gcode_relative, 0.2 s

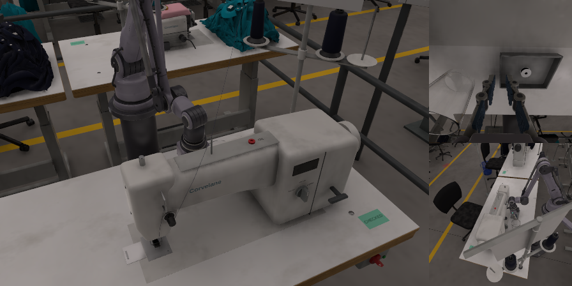R 262 -159 31, -11 12 -99, -71 -70 0, 22. Camera 573 -825 741, -27 74 -62, 94 35 1

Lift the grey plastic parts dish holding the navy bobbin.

G91 G1 X-0.9 Y0.2 Z-4.2
